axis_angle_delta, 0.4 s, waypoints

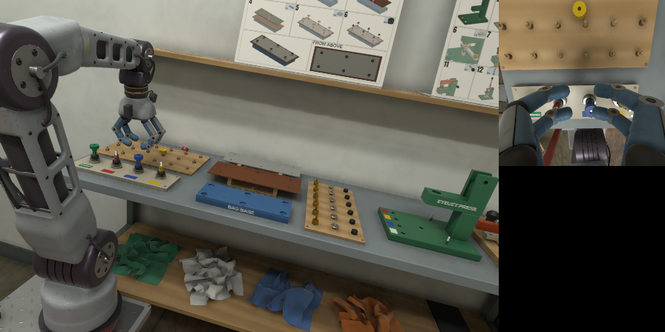R 576 25 72, 15 1 -99, 0 -100 -1, 31, tips 18 -23 131, 18 24 130, -18 22 130, -18 -22 130. Base. Camera -173 -417 379, 92 14 -36, 21 -97 15

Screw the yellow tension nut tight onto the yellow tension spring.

position: 11.2 0.9 -1.7; rotation: 0.07 -0.23 0.97 34.6; gripper: 3.0; thumb: 0.0 -0.1 0.0; index: 0.0 -0.1 0.0; middle: 0.0 0.1 0.0; ring: 0.0 0.0 0.0
base: 0.0 0.0 0.0
